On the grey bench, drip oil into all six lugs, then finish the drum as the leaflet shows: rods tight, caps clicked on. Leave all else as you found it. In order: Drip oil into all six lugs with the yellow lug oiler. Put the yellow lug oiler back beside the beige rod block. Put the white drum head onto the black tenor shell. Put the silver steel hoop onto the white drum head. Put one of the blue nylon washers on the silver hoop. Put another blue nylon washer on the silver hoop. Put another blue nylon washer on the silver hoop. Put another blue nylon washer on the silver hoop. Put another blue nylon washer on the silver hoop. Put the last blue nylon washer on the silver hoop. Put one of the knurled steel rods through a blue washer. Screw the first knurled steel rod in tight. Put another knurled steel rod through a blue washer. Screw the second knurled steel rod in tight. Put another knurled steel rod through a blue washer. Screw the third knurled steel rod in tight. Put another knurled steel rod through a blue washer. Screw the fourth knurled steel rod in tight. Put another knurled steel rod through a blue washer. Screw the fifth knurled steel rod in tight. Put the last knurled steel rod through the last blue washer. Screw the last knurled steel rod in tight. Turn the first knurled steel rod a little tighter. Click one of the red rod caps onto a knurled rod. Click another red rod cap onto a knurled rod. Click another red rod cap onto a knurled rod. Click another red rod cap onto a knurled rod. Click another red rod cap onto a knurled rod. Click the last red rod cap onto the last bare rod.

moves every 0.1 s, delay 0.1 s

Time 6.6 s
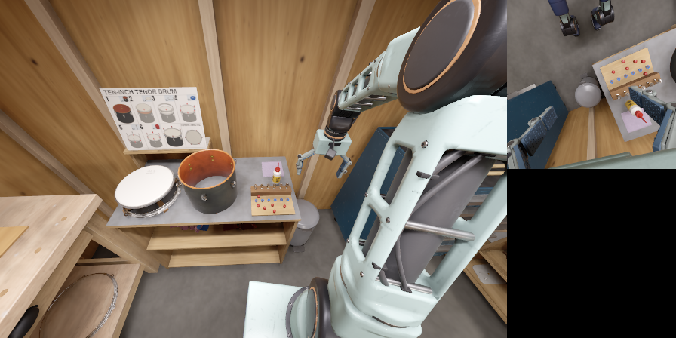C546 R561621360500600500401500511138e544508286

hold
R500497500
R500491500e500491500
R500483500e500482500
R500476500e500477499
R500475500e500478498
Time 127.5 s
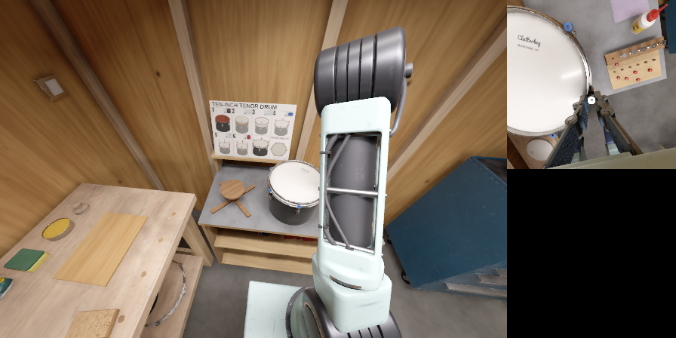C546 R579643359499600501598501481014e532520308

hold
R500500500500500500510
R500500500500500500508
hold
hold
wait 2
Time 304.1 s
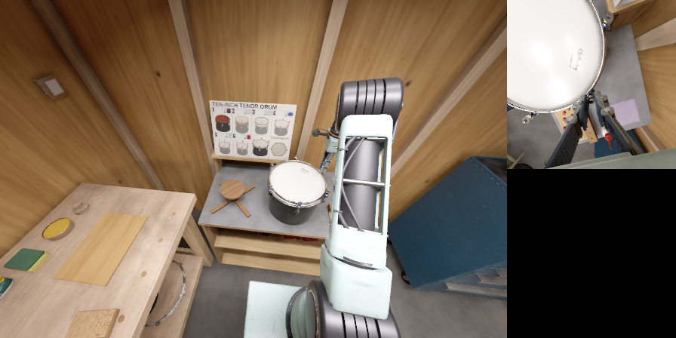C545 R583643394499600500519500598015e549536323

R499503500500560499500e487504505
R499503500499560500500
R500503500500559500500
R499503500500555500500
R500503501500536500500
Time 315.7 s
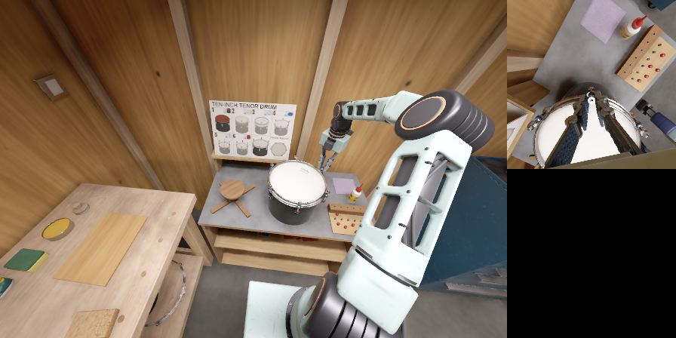C545 R583642395500600500560500420015e579540313

R498501501500559500500
R498501501500560500500
R498501501500560500500
R498501501500560500500
R498501501500560500500
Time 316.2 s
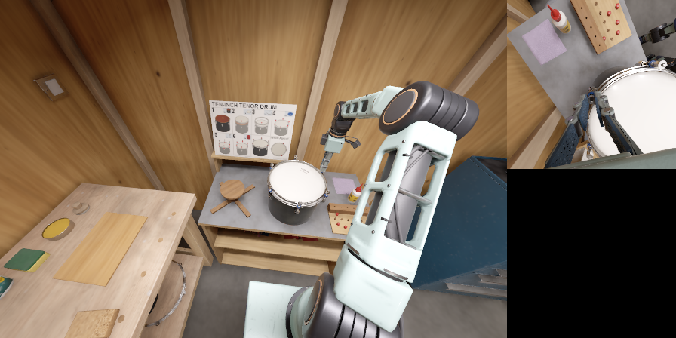C545 R583642394500600500456500410015e571537316

R498501501500560500500
R498501502500559500500
R499501502500559500500
R499501502500559500500
R499501502501560500500
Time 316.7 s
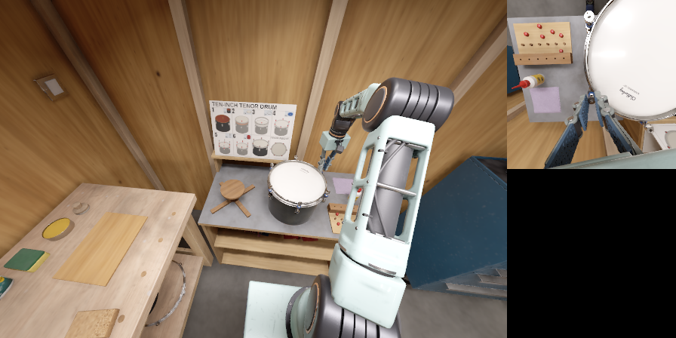C545 R583643394500600500401500488015e563535318

R499501502500559500500
R499501502500560500500e488500504
R500501501500559499500
R500501501500560499500
R500501501500559500500
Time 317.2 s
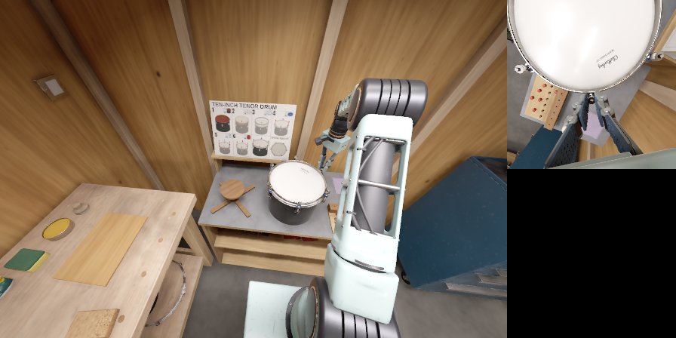C545 R583643394499600500454500589015e555535321

R500501501500559500500
R500501501500559499500
R500501501500559499500
R500501500500558499500
R500501500500559499500
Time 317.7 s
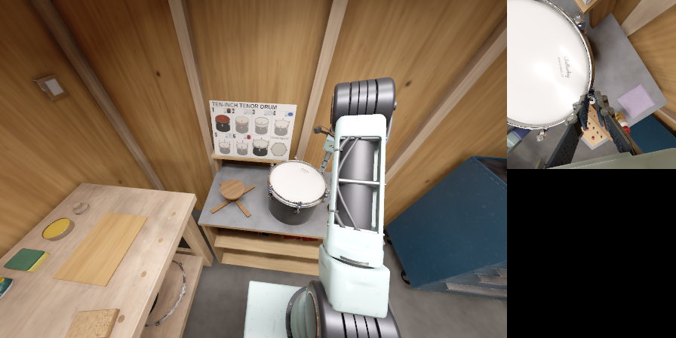C545 R583643395499600500559500580015e547537324

R500501500500559500500
R500501500500559500500
R500501500500546500500
R500501500499522499500
hold
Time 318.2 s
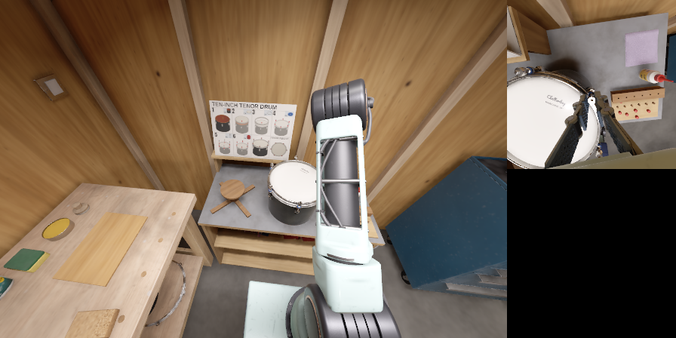C546 R583643395499600501600501502015e540539326

R499501500500500500500
hold
hold
R500501500500500500510
R500501500500500500508
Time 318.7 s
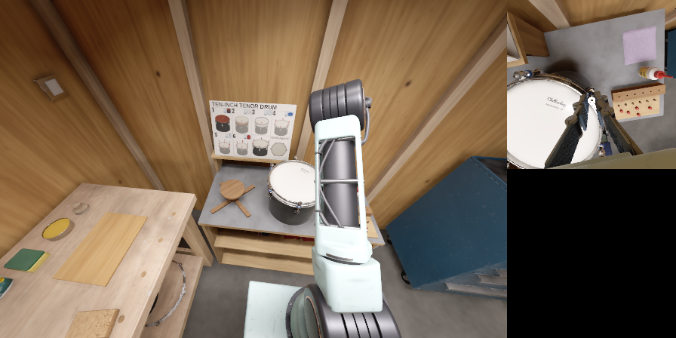C545 R583643395500600500600500497015e539539327

R500500500
hold
R500499500500486500500
R500500500500463500500
R500500501500447500500
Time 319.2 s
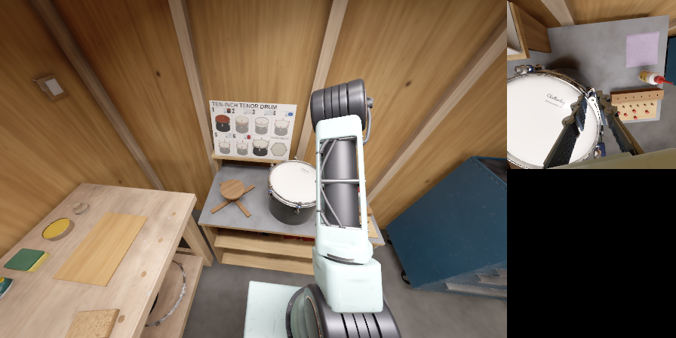C546 R583643394500600500599500512023e540539326

R501500500500442500500
R500500500500442500500
R500500500500441500500
R500500500500441500500
R500499500500441501500
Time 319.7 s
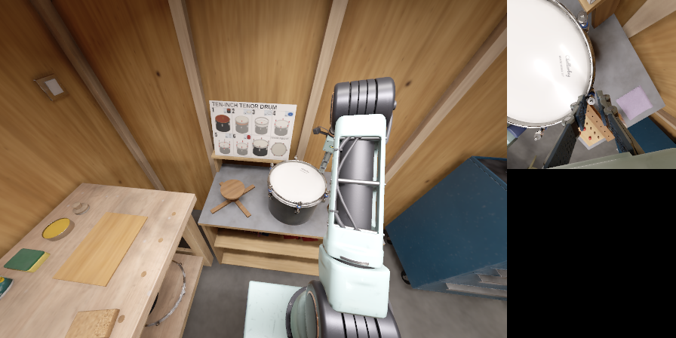C546 R583643395500600501536499593023e547536323

R500500500499441501500
R500500500500441500500
R500501500500442500500
R500500500500441500500
R500500500500442500500
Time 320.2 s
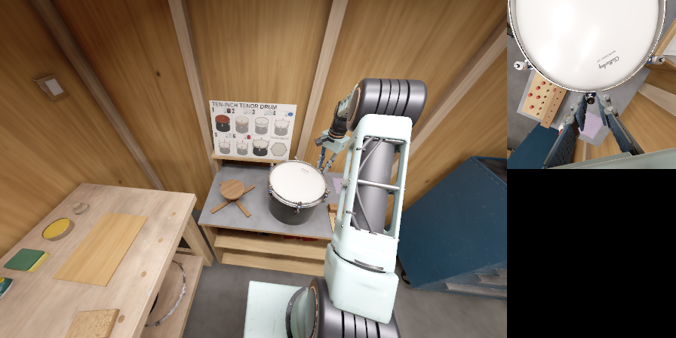C545 R583643395500600500433500575023e555535321

R500500500500441500500
R500500500500441500500
R500500500500442500500
R500500500500442500500
R500500500500441501500
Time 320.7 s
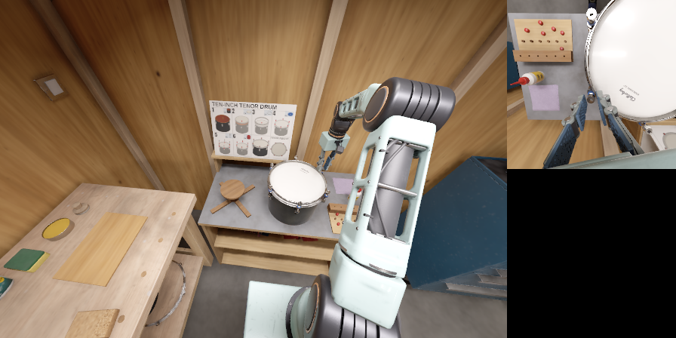C546 R583643395500600501403500474023e563535318

R500500500499441500500
R500500500500441500500
R499500500500441500500
R500500500500441500500
R500500500500442500500
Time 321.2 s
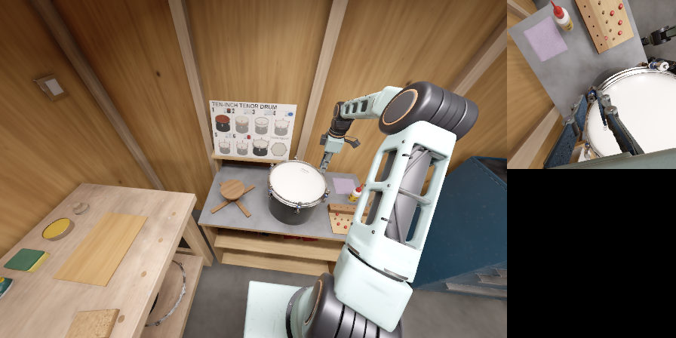C546 R583643395500600500470500405023e571537316

R500500500500442500500e518508495
R500500500500441500500
R501500500500441500500
R500500500500455500485
R500500500500478500500
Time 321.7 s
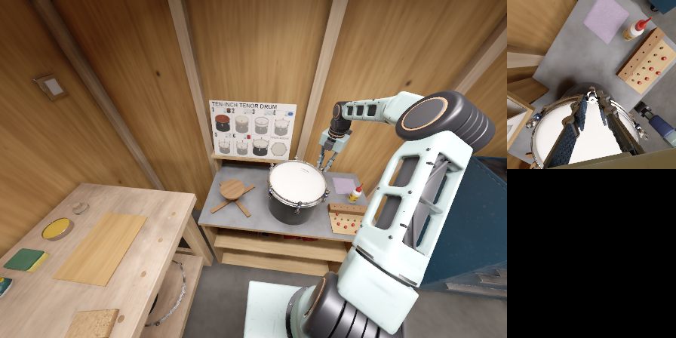C546 R583642395501600500577500436023e579540313

hold
hold
hold
hold
R499500501500514501500
R499500501500537501500
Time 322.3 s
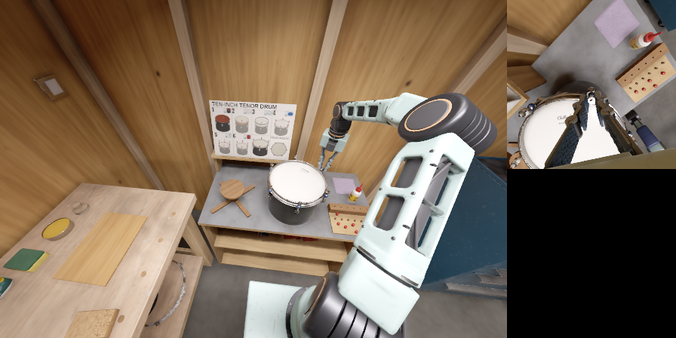C545 R583642395501600500583500445014e581541313

R498500501500553500500
R498500501500558499500
R498500501500560500500
R498501501500560500500
R498501501500559500500
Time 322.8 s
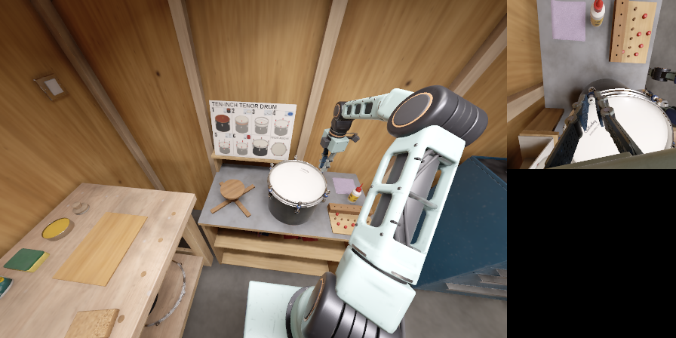C545 R583643395500600500509500400014e575538315

R498501501500559500500
R498501501500560500500
R498501502500559500500
R498501502500560500500
R499501502500560500500
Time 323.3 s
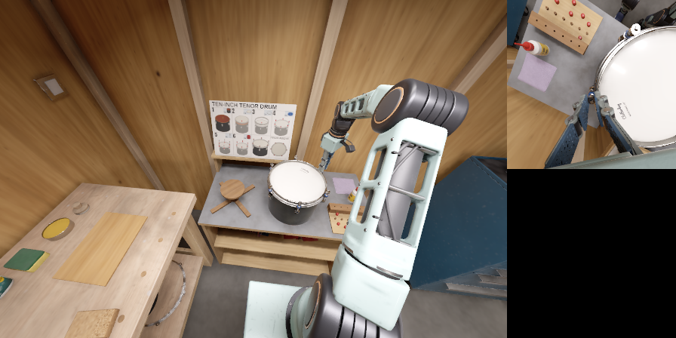C545 R583643394500600500415500447014e566536317

R499501502500560500500
R499501502500559500500
R499501502500560499500
R499501502500559499500
R499501501500559500500
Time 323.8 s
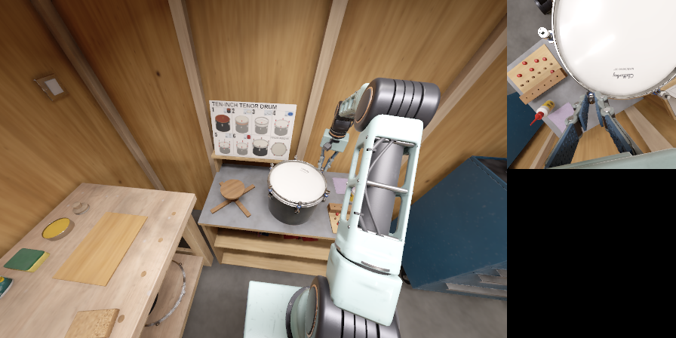C545 R583643395500600500415500553014e558535320

R499501501501560500500
R500501501500559499500
R500501501500559499500
R500501501500559500500
R500501501500558500500e488502504
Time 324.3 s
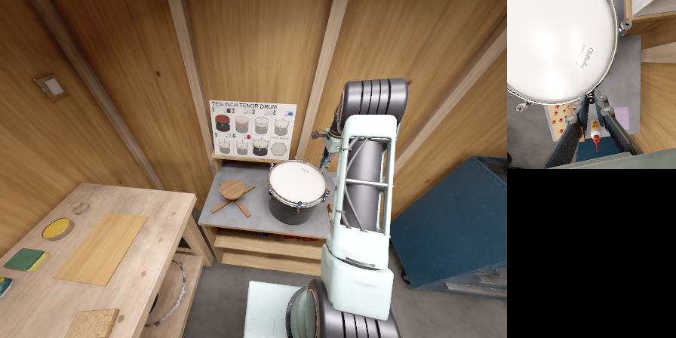C545 R583643395500600500509500600014e550536323

R500501501500559499500
R500501501500559499500
R500501501500560499500
R500501500500559499500
R499501500500545500500
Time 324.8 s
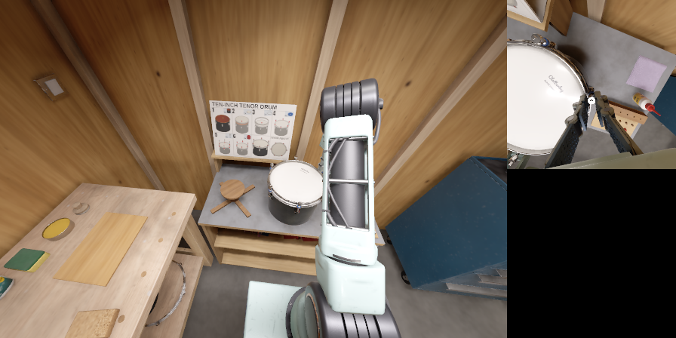C545 R583643395499600500588501548014e543538326

R499501500500522500500
hold
hold
R499501500500499500510
R499501500500499500508
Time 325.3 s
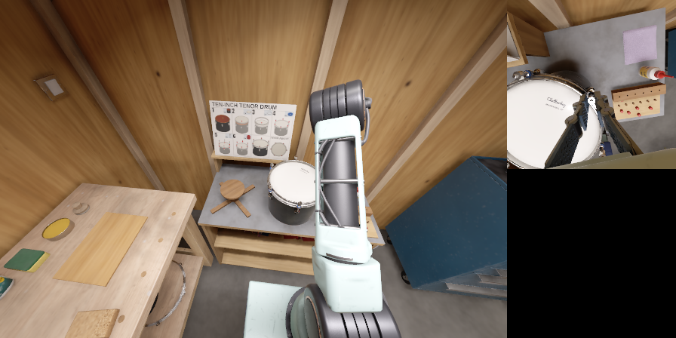C545 R583643395499600500600501496014e540540327

R500500500
hold
R501499500500496500500
R501500501500476500500
R500500501500454500500
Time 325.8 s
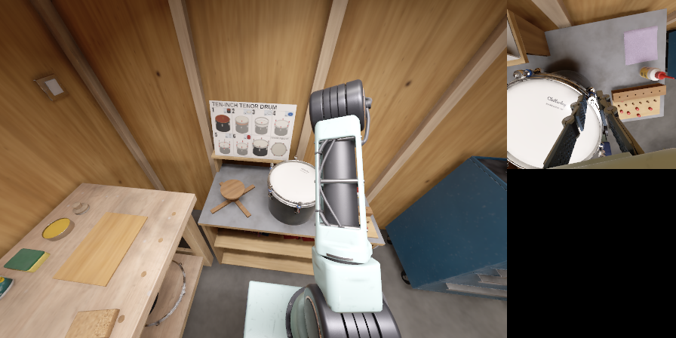C546 R583643395499600500600501499023e540539327

R500500500500443500500
R500500500500442500500
R500500500500441500500
R501500500500441500500
R500500499500441500500
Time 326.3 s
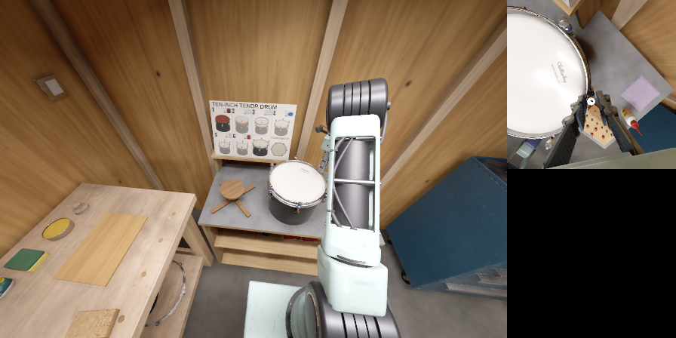C546 R583643395500600500555500583023e547537324

R500500500500441501500
R500499500500442501500
R500500500500442500500
R500500500500441500500
R500500500500441500500
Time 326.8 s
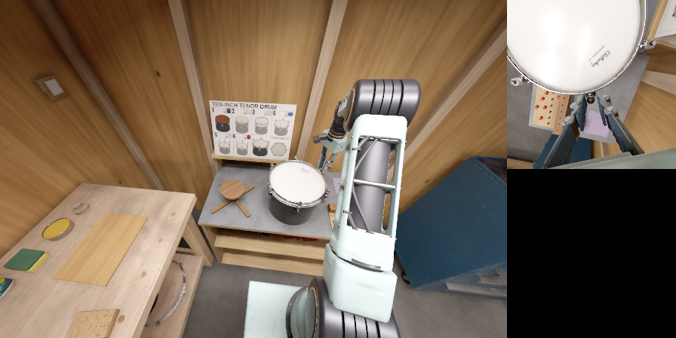C546 R583643395500600500451500587023e554535321

R500500500500441500500
R500500500500441500500
R500500500500441500500
R500500500500442500500
R500500500499441500500
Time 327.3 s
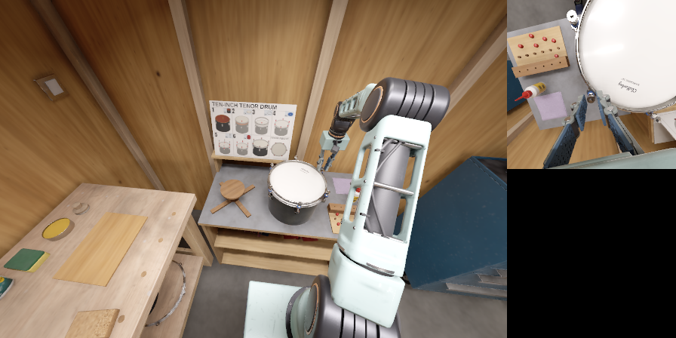C546 R583643395500600501400500495023e562535318

R500500500499441500500
R500501500500442501500
R500500500500441501500
R500500500500441500500
R500500500500442500500
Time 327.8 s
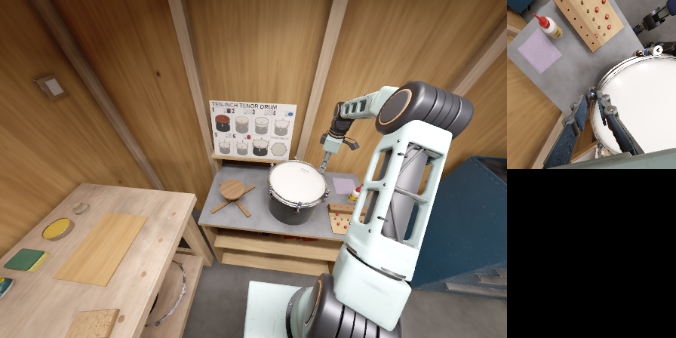C546 R583643395500600500449500414023e571537316

R500500500500441500500e518507494
R500500500500441500500
R500500500500441500500
R499500500500445501485
R500500500500465501500
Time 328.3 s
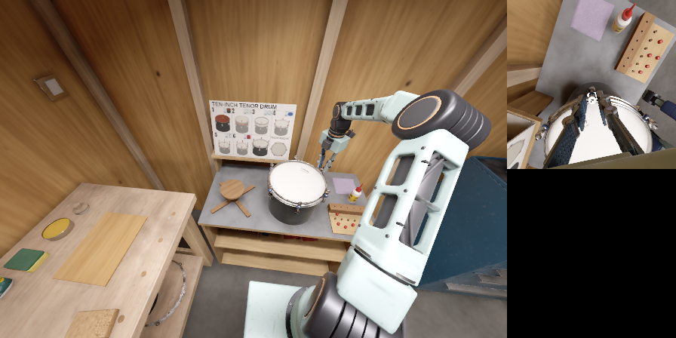C546 R583643395501600500562500422023e579540314

hold
hold
R499500501501504500500
R499500501501525500500
R499500501500547500500
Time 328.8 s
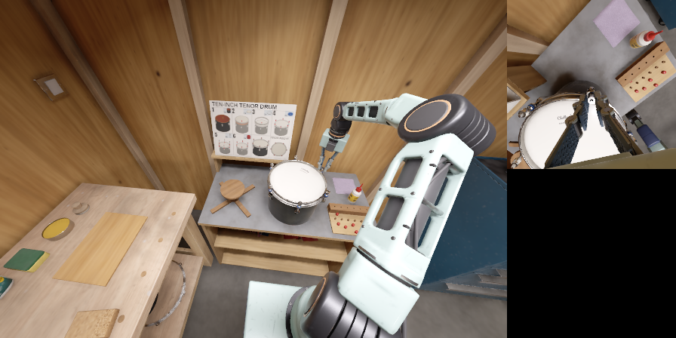C545 R583643395500600500583500445014e581541313

R499500501500557500500
R499500501500559500500
R499500501500559500500
R499500501500560500500
R499500501500560499500
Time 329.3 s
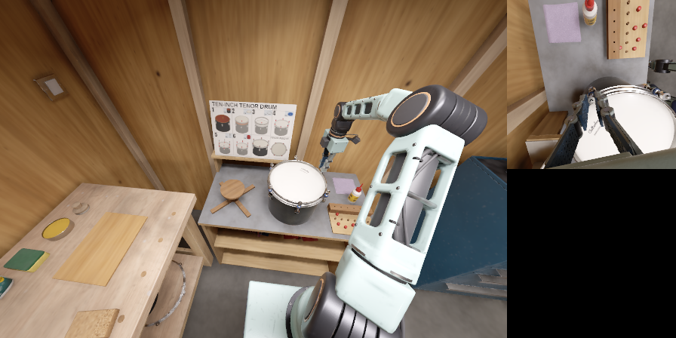C545 R583643395499600500498500400014e574538315

R499500502499559499500
R499500502500560500500
R499500502500559500500
R499500501501559500500
R499500501500560500500
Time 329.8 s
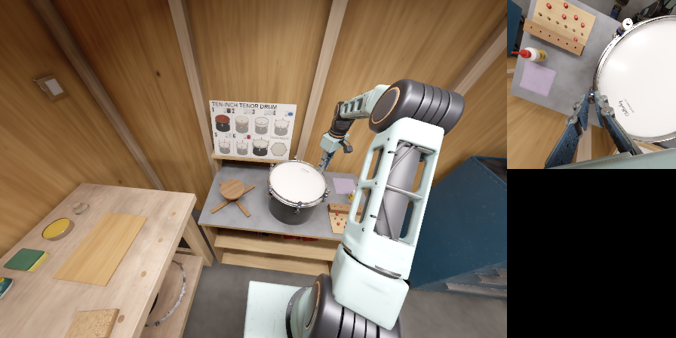C545 R583643395500600500410500457014e565536318

R499500502500559500500
R499500502500559500500
R499500501500560499500
R499500501500560499500
R499500501500559500500
